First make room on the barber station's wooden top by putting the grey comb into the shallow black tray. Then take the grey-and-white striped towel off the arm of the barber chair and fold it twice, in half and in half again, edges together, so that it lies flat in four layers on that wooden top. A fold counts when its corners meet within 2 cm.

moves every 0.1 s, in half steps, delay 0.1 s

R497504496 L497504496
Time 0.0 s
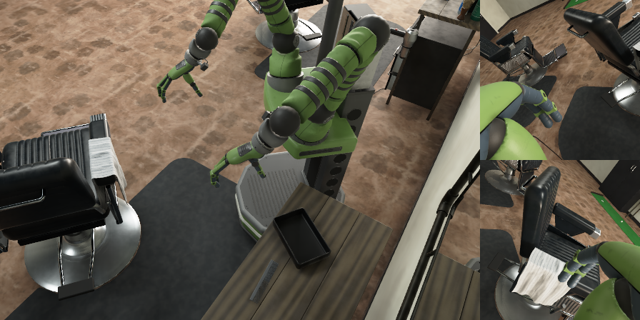C549 R449738539500600500402500481118t515472641i523610644m506610644e514648622 L505722428500600500598500519118t515527641i523390644m506390644e592644492

R497508496 L497508496
R497518496e511508516 L497518496e519514515
R498534498e511524518 L499536496e519530515
R498550498e511540516 L499552496e519546515
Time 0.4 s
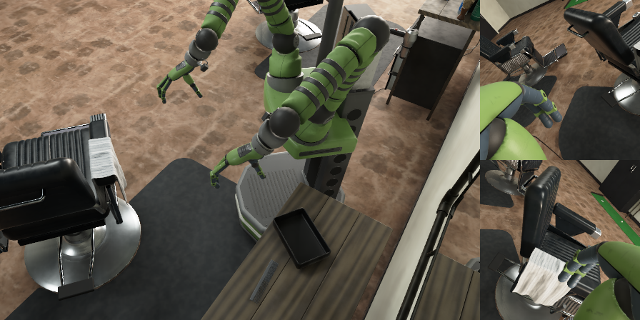C549 R449740539500600500402500481118t515472641i523610644m506610644e514650622 L505725428500600500598500519118t515527641i523390644m506390644e592646492

R498564498e509546515 L499564496e517550513
R497564496e508546513 L497566496e517552513
R497560496e509546515 L497562496e519550513
R497554496e511544516 L497556496e519550515
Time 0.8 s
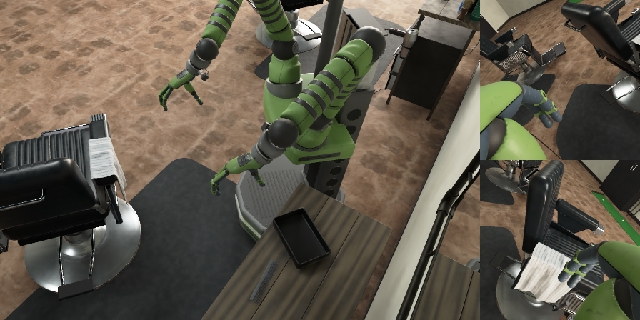C549 R449749539500600500402500481118t515472641i523610644m506610644e514657622 L505734428500600500598500519118t515527641i523390644m506390644e592653492

R499554496e511544516 L497556496e519550515
R499554496e511544516 L499554496e519550515
R497554496e511544516 L497554496e519550515
R497554496e511544516 L499554496e519550515
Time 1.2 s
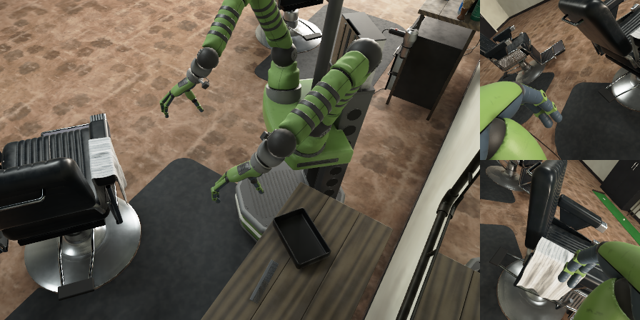C549 R449758539500600500402500481118t515472641i523610644m506610644e514666622 L505743428500600500598500519118t515527641i523390644m506390644e592662492

R498554498e511544516 L498554498e519550515
R497548496e511544518 L498550498e519550515
R497536496e512538520 L498538498e519544517
hold
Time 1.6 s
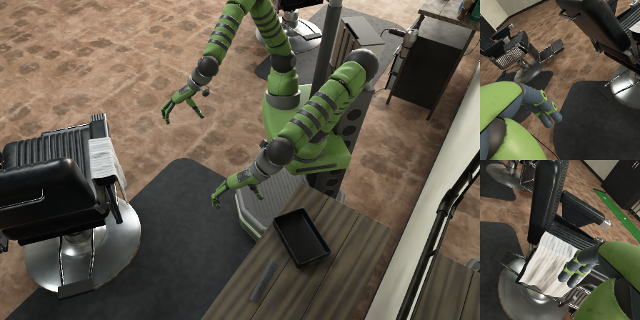C549 R449767539500600500402500481118t515472641i523610644m506610644e514675622 L505751428500600500598500519118t515527641i523390644m506390644e592671492

L499508496
hold
R500504498
hold
hold
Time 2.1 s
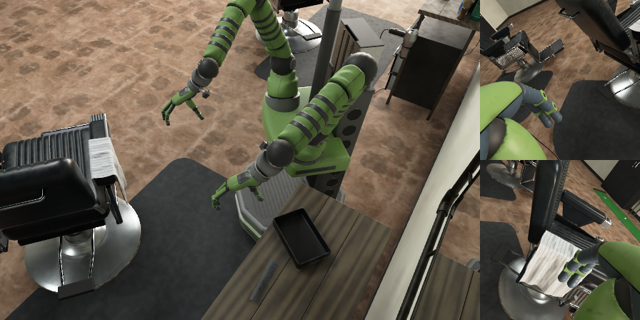C549 R449768539500600500402500481118t515472641i523610644m506610644e514678622 L505753428500600500598500519118t515527641i523390644m506390644e593674492

L516524477502510498500t500499500i500501500m500501500
L535542457502522498500t500494502i500507500m500507500
L556564435502534498500t500489502i500512500m500512500
R497504496 L566574426501540496500t500489504i500512500m500512500
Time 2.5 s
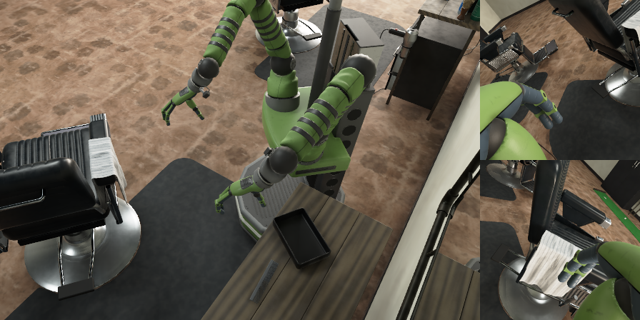C549 R449768539500600500402500481118t515472641i523610644m506610644e514678622 L509756424501600500599499512114t515524642i523395644m506394644e591675491

L571578419501544496500t500488500i500512500m500512500
L573580416501544496500t500491499i500512500m500512500
L575580416501544496500i500512500m500512500
L575580416501544496500t500494500i500512500m500512500
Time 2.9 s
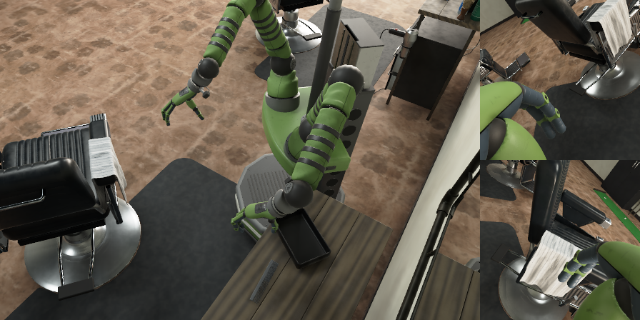C549 R449768539500600500402500481118t515472641i523610644m506610644e514678622 L521769411503600501599497486083t515509643i523411644m506411644e581678481

L575580418501544496500t500494501i500512500m500512500
L571578421501544496500i500512500m500512500
L561568432501536496500t500493499i500505500m500505500
L546552447499528496500t500493501i500505500m500505500
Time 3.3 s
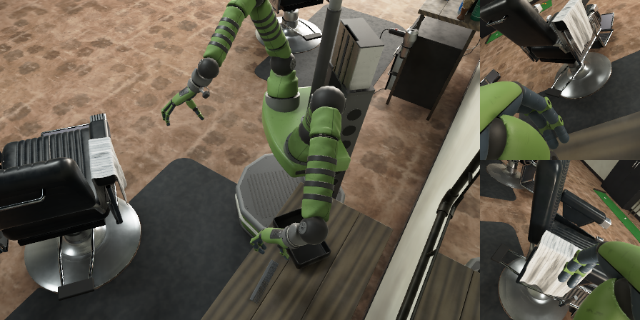C549 R449768539500600500402500481118t515472641i523610644m506610644e514678622 L534782397505600500592495461063t515504644i523426644m506426644e567686467

L527532467500516498500t500490502m500503500
L511516484500508498500t500492501i500501500m500501500
Lt500494501i500505499m500503499
Lt500499500i500501500m500501500
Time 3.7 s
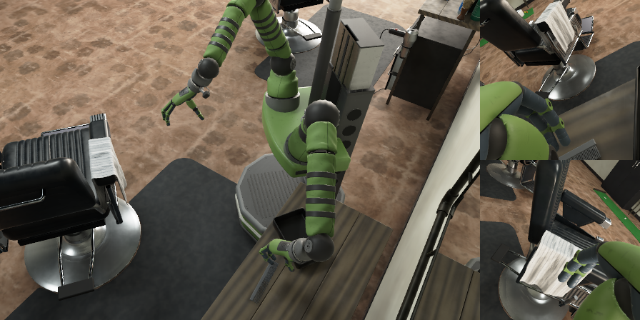C549 R449768539500600500402500481118t515472641i523610644m506610644e514678622 L539787392506600500588494452050t515494646i523429644m506429644e562693459

Lt499496500
Lt500492501i499503499m500502500
Lt500499500i500499500m500499500
Lt500499500m500499500
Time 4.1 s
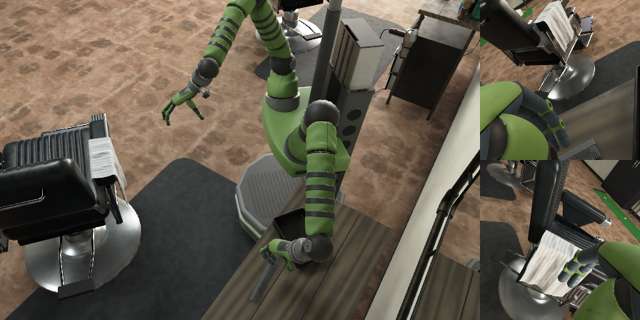C549 R449768539500600500402500481118t515472641i523610644m506610644e514678622 L539787392507600500588494452041t515488647i523432643m506431643e562693459

L497506494
L497508492
hold
L497506496
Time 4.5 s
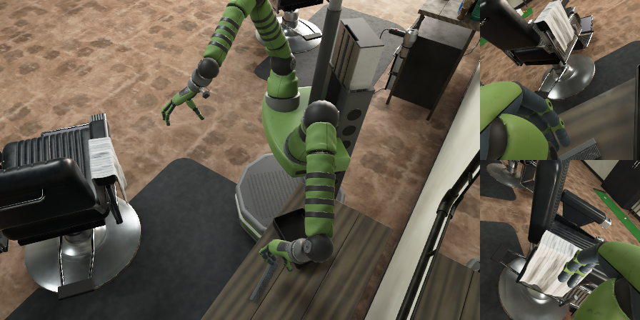C549 R449768539500600500402500481118t515472641i523610644m506610644e514678622 L539787392507600500588494452044t515488646i523430644m506429644e562693459

hold
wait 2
L485518509
L475532519
L470544524
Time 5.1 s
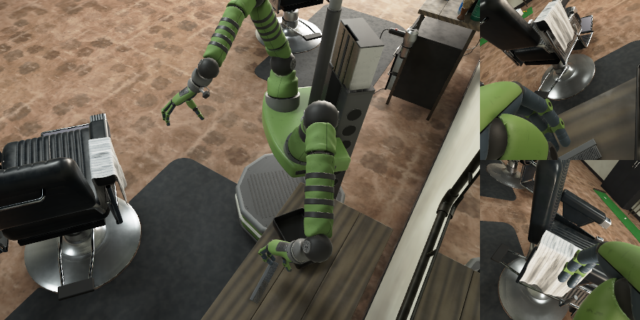C549 R449768539500600500402500481118t515472641i523610644m506610644e514678622 L538788393507600500588494452044t515488646i523430644m506429644e562693459

L475548521
L484550511
L491546506
L496532499
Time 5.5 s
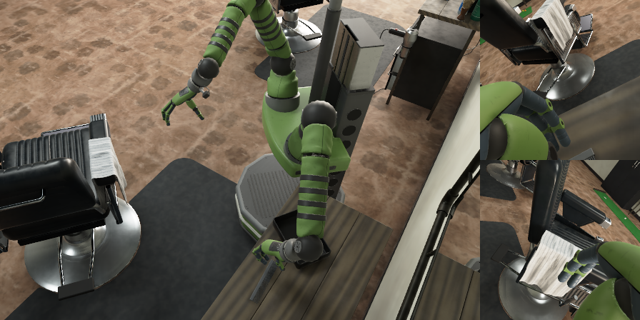C549 R449768539500600500402500481118t515472641i523610644m506610644e514678622 L534796396507600500588494452044t515488646i523430644m506429644e560693459

L498518498
hold
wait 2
L497506496
L497512496
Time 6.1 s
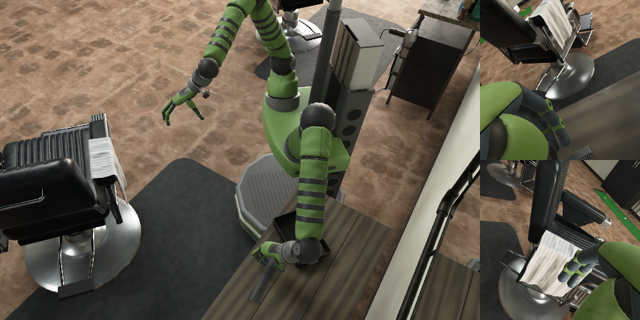C549 R449768539500600500402500481118t515472641i523610644m506610644e514678622 L534799397507600500588494452044t515488646i523430644m506429644e559694458

L497516496
L500518498
L500518498
L499518496498500500500
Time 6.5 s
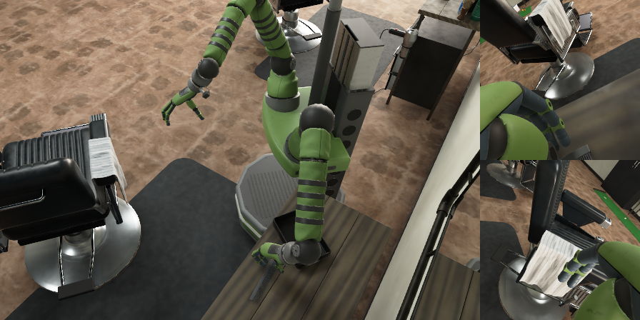C549 R449768539500600500402500481118t515472641i523610644m506610644e514678622 L534801397507600500588494452044t515488646i523430644m506429644e559695457

L499518496
L499518496
L500518498
L498518498
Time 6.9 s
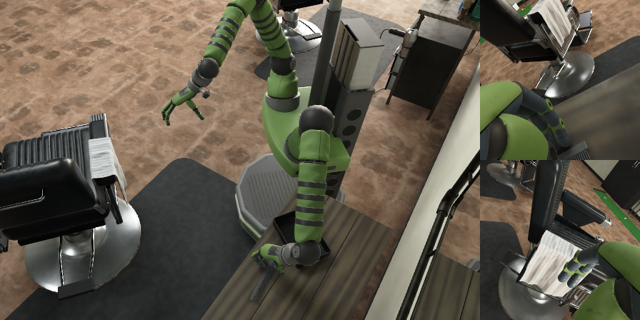C549 R449768539500600500402500481118t515472641i523610644m506610644e514678622 L534803396507600499588494452044t515488646i523430644m506429644e559696457

L498518498
L499504496
Li500498501
Lm500499501
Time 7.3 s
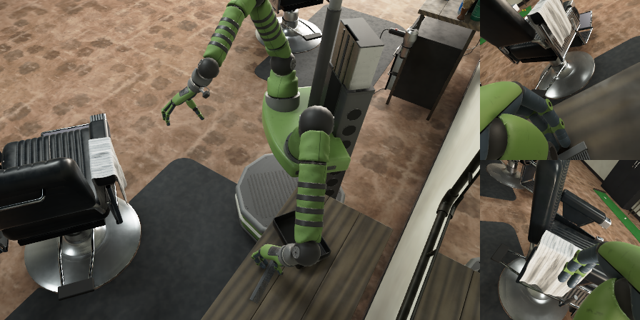C549 R449768539500600500402500481118t515472641i523610644m506610644e514678622 L533803396506600499588494452043t515488646i523431643m506430643e558696456

hold
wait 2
Lt500495500i500504500m500505500
L500506498502500500500i500505500
Lt500495500i500505500m500505500
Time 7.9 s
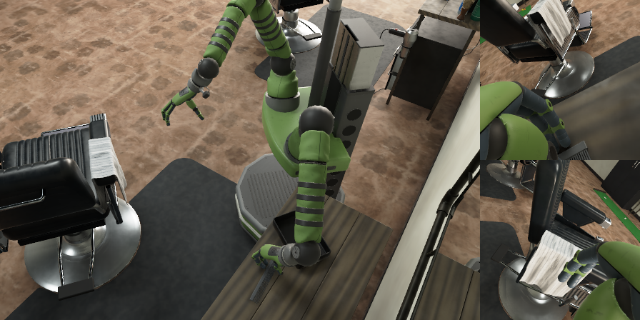C549 R449768539500600500402500481118t515472641i523610644m506610644e514678622 L534803396506600499588494452036t515484646i523433644m506433644e559696456

Lt500496500i500505500m500504500
Lt500494500i500503499m500502499
L496504499500498498500t500487501i499507498m500504499
L487504504500484498500t500485500i499508497m500505498
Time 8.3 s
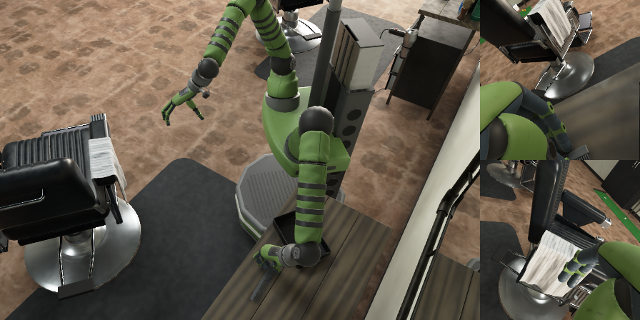C549 R449768539500600500402500481118t515472641i523610644m506610644e514678622 L534803396506600500588494452027t515479647i523438643m506437643e558696456

L473504511500470500500t500494501i500503500m500503500
L464506514500458500500t500502500i501497502m500500501
L460506515500454500500t501502500
L458506513500454500500
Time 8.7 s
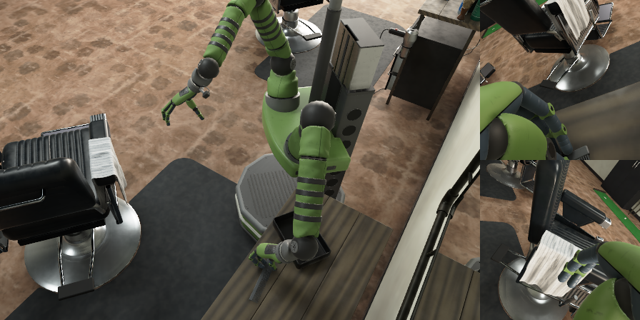C549 R449768539500600500402500481118t515472641i523610644m506610644e514678622 L530803399507600500595494468025t514479647i523439643m506438643e559694459

L458506513500454500500t501500500i500499500
L457504511500454500500
L459504511500454500500
L459504507500452500500
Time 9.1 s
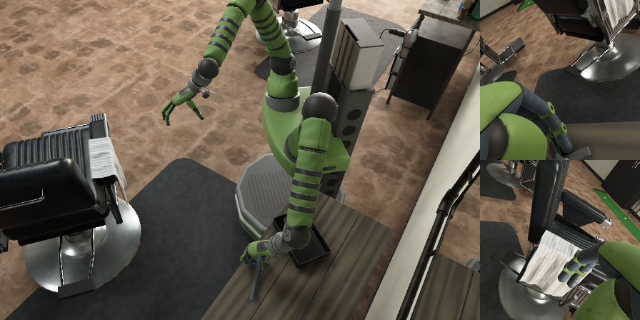C549 R449768539500600500402500481118t515472641i523610644m506610644e514678622 L522803402507600503600493499028t515480647i523438644m506437644e561689464

L461504507500452500500
L458506505500454502500
L460504505500454500500
L460504503500454500500
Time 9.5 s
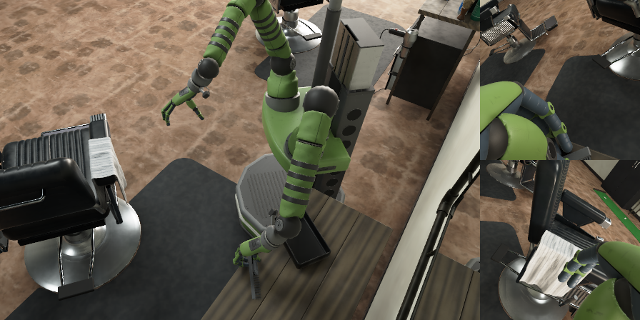C549 R449768539500600500402500481118t515472641i523610644m506610644e514678622 L515803403505600505596494526028t515480647i523437644m506437644e562686468

L460504501500454500500
L461504499500454500500
L463506498500454500500
L463506498500454500500
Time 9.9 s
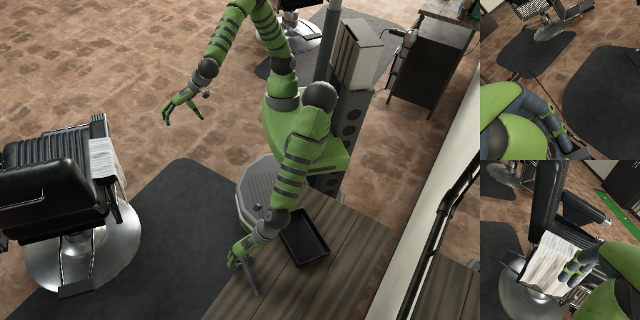C549 R449768539500600500402500481118t515472641i523610644m506610644e514678622 L509803404504600506587493549028t515480647i523437644m506437644e561685470

L463506498500454500500
L463506496500454500500
L466506494498456500500t500499500
L477504494498470500500
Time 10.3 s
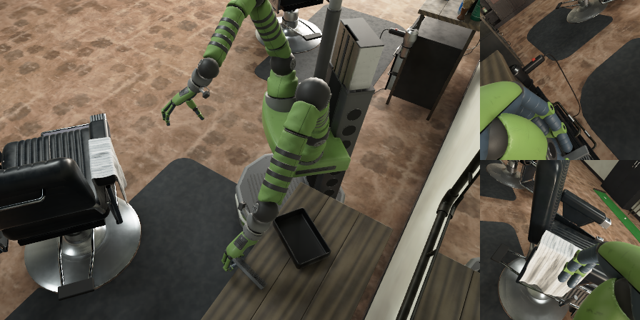C549 R449768539500600500402500481118t515472641i523610644m506610644e514678622 L503803404503600507570493571028t515480647i523437644m506437644e556684473

hold
hold
hold
L497506496
hold
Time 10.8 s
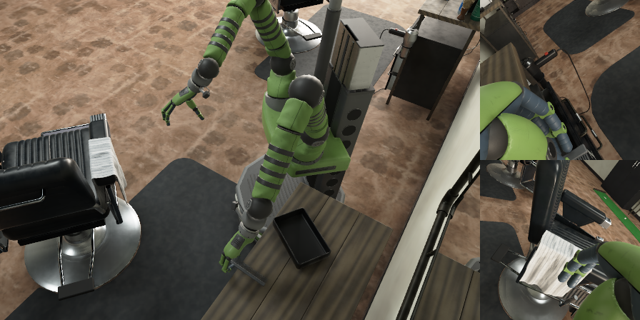C549 R449768539500600500402500481118t515472641i523610644m506610644e514678622 L501803404502600507563494577027t515480647i523437644m506437644e551684476

hold
hold
L499508496
hold
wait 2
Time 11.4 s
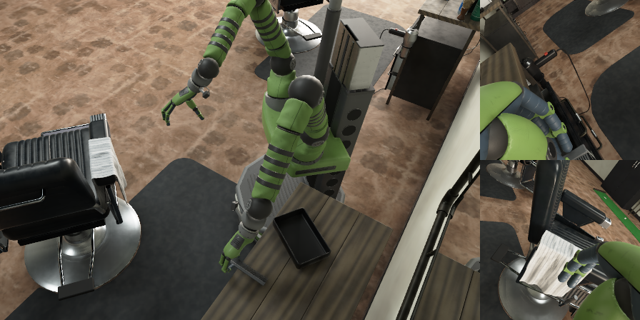C549 R449768539500600500402500481118t515472641i523610644m506610644e514678622 L501803404502600507563494577027t515480647i523437644m506437644e551684476

Lt500501500
Lt500502500i500499500m500499500
Lt500504500i500497500m500497500
Lt500505500i500496500m500495500
hold
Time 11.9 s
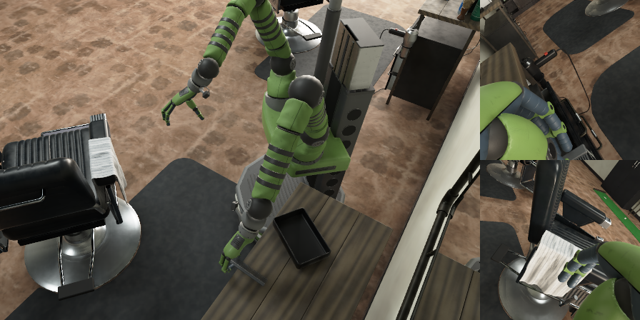C549 R449768539500600500402500481118t515472641i523610644m506610644e514678622 L501803404502600507563494577030t515481647i523436644m506436644e551684476

Li500498500
L497506496502498498500
L495508493512498490500
L492508489523500480500e414516531
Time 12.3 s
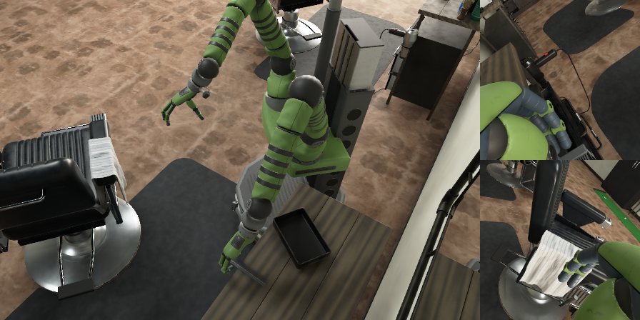C549 R449768539500600500402500481118t515472641i523610644m506610644e514678622 L501803404502600507563493578038t515485647i523433644m506432644e549684477

L492508487530500472500
L492506487533500470500
L492506489533500470500
L494508489535500469500
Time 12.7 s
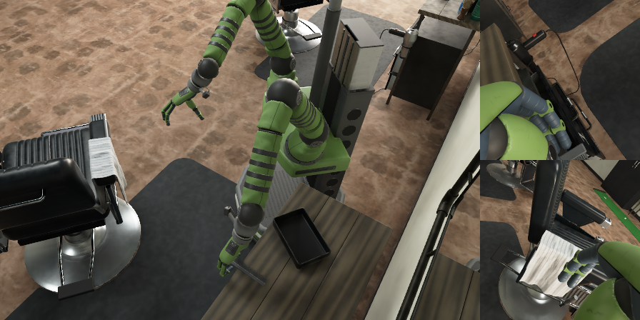C549 R449768539500600500402500481118t515472641i523610644m506610644e514678622 L501804403517595524560470574038t515485647i523433644m506432644e530693478

L492512491535500469500
L494514491535500469500
L493514493534500472500
L495514493534500472500
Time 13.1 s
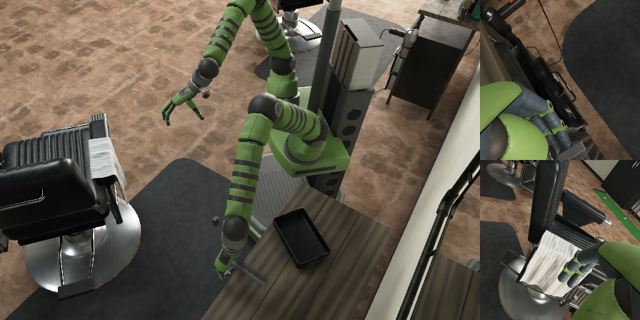C549 R449768539500600500402500481118t515472641i523610644m506610644e514678622 L501804403531586541553448567038t515485647i523433644m506432644e520702474

L495516493536500471500
L497518492534500472500
L497514494525500479500
hold
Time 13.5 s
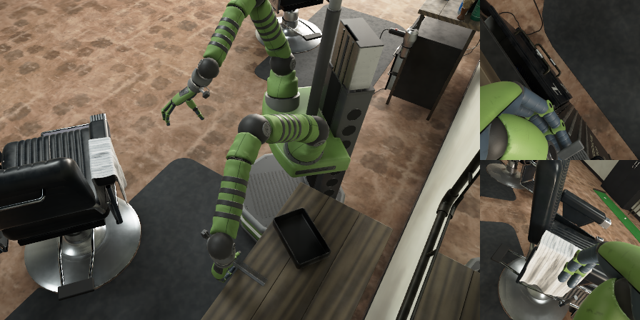C549 R449768539500600500402500481118t515472641i523610644m506610644e514678622 L501805403545569557543428554038t515485647i523433644m506432644e514717466

hold
hold
hold
hold
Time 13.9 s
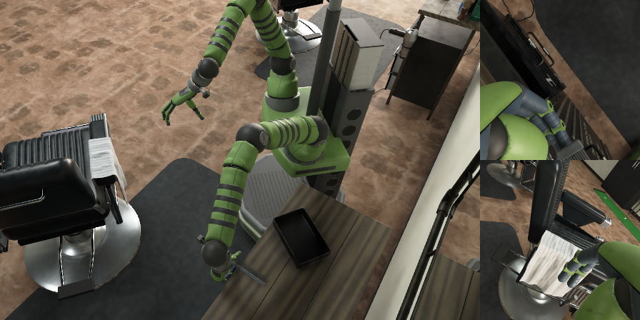C549 R449768539500600500402500481118t515472641i523610644m506610644e514678622 L501805403548564560539423550038t515485647i523433644m506432644e512721463

Lt500496500i500505500m500505500
hold
Lt500496500i500505500m500505500
Lt500496500i500505500m500505500
Lt500496500i500505500m500505500
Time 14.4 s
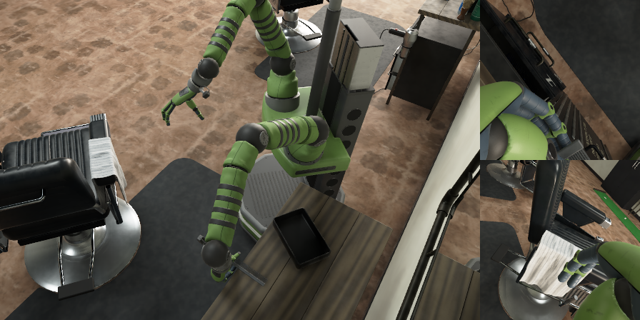C549 R449768539500600500402500481118t515472641i523610644m506610644e514678622 L501806403548564560540423550028t515481647i523438644m506438644e513721463

Lt500496500i500505500m500505500
Lt500496500i500505500m500505500
Lt500496500i500505500m500505500
Lt500496500i500505500m500505500
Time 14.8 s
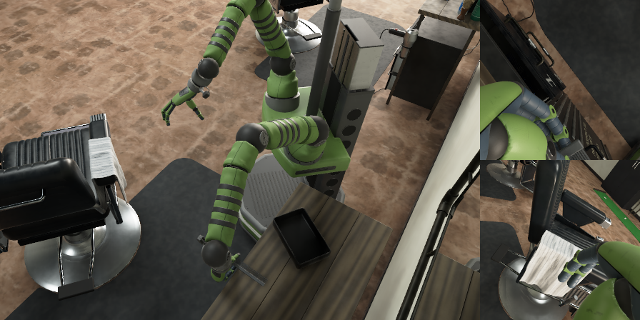C549 R449768539500600500402500481118t515472641i523610644m506610644e514678622 L501806403548564560540423550017t515476647i523445644m506445644e513721463

Lt500496500i500506500m500505500
Lt500496500i500506500m500506500
Li500506500m500506500
Lt500501500i500502500m500502500
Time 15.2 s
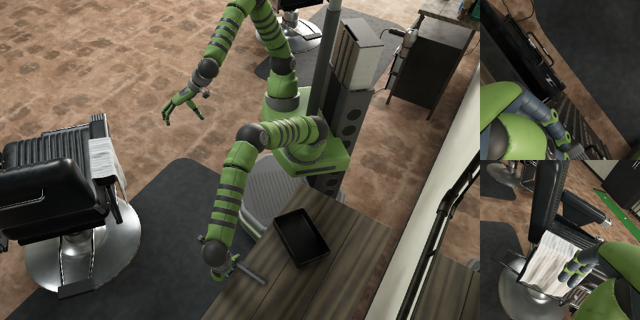C549 R449768539500600500402500481118t515472641i523610644m506610644e514678622 L501805403548564560540423550005t515473647i524452644m506452644e513721463

Lt500495500i499503498m500501499
Lt500487499i498506496m500502497
Lt501482499i497509495m500504497
hold
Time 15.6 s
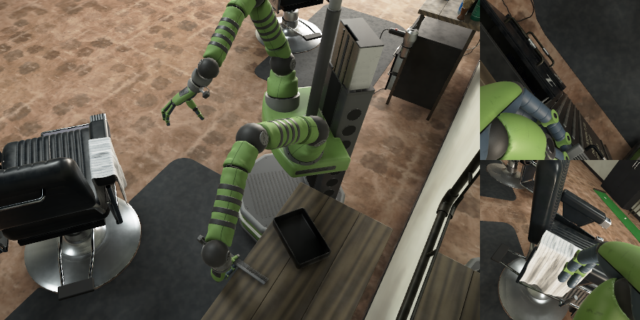C549 R449768539500600500402500481118t515472641i523610644m506610644e514678622 L501805403548564560540423550003t515471646i523453643m506452643e513721463

Lt501483499i498511496m500506498
hold
hold
hold
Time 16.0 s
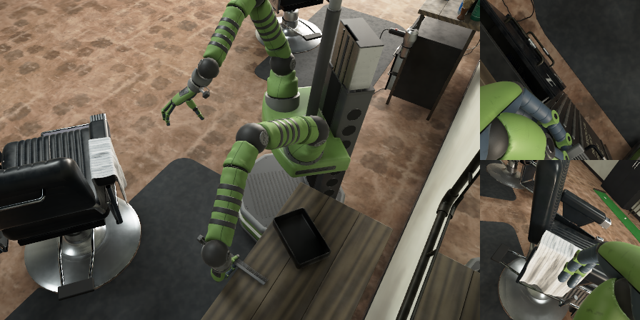C549 R449768539500600500402500481118t515472641i523610644m506610644e514678622 L501805403548564560539423550002t515470647i524454644m506453644e512721463

L498480498
L502452500498502502500e513454526
L518426509495506507500
L536418522490512512500
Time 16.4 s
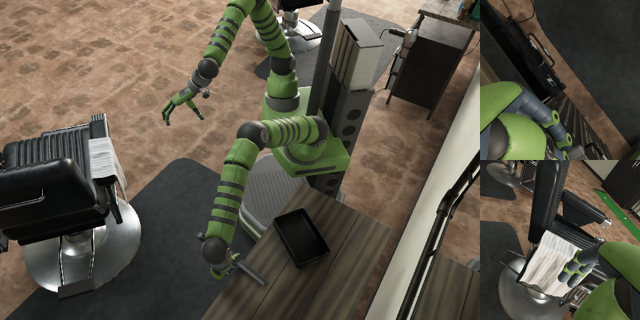C549 R449768539500600500402500481118t515472641i523610644m506610644e514678622 L501801404548565560540424550002t514470647i524454644m507452644e513719464

L557420535487518519500
L573430544484524523500
L586446552482526525500t503483499i497509495m499507496e629352587
L593462557480524526500
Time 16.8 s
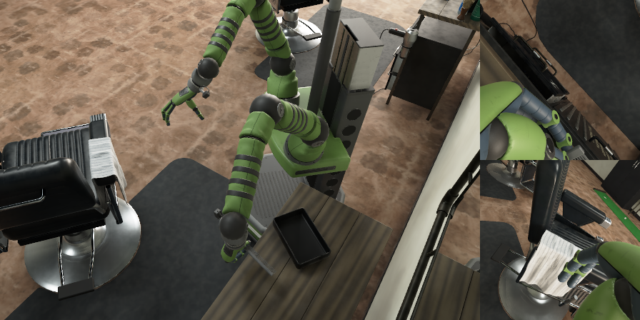C549 R449768539500600500402500481118t515472641i523610644m506610644e514678622 L511787410546575548554433551002t514470647i524454644m507452644e523700474

L580480549485520519500
L559494534490514514500
L540502521495510507500
L533502517495506505500
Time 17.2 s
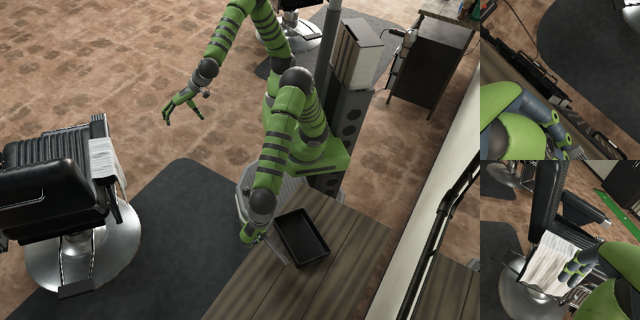C549 R449768539500600500402500481118t515472641i523610644m506610644e514678622 L525783418541584536568446550002t515470647i523454644m506452644e548681485

L531504515495506505500
L531504513495506507500
L531506513495506507500e586476517
L531508513495508507500e571478524
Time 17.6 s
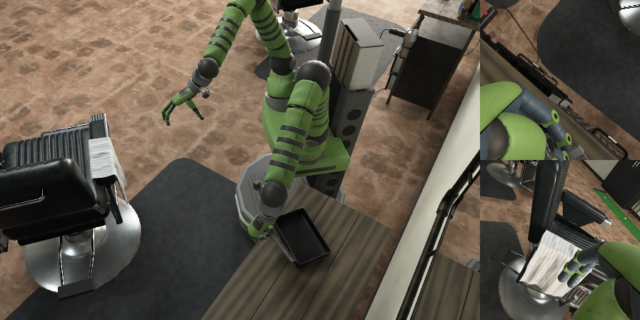C549 R449768539500600500402500481118t515472641i523610644m506610644e514678622 L531783421539586532571450549002t515470647i523454644m506452644e557678486

L529510515497508507500e549480534
L531510515497508507500
L531508517497508507500
L532504519495508507500
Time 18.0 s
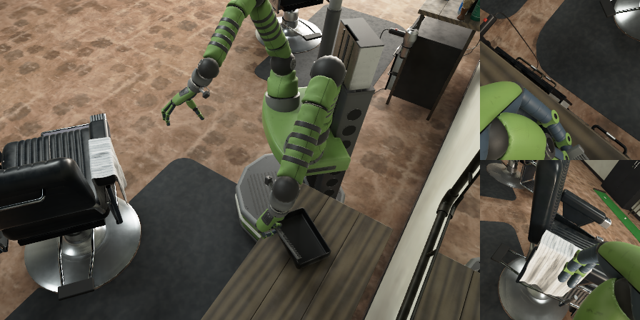C549 R449768539500600500402500481118t515472641i523610644m506610644e514678622 L538784425536589528576455547002t515470647i523454644m506452644e568674490

L532504519493508507500e464484573
L545504525492510510500e459484582
L570506539488516514500e456484597
L584508548487518517500e461486602
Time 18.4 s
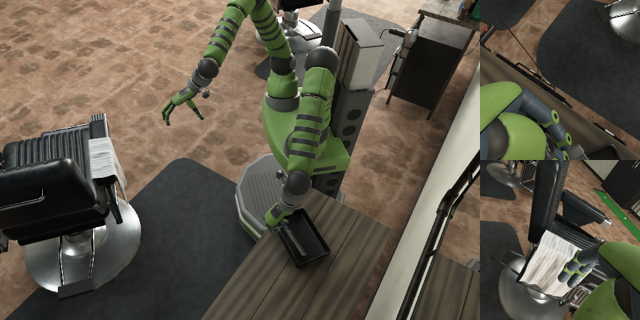C549 R449768539500600500402500481118t515472641i523610644m506610644e514678622 L544784429533592522580460545002t515470647i523454644m506452644e564673497

L581506547485518517500e467490589
L563506534488514514500e475496565
L536506518
hold
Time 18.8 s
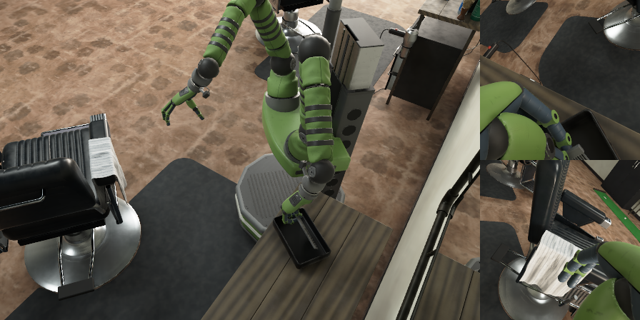C549 R449768539500600500402500481118t515472641i523610644m506610644e514678622 L556784436525596511588472539002t515470647i523454644m506452644e559671510

hold
hold
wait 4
L499502496
hold
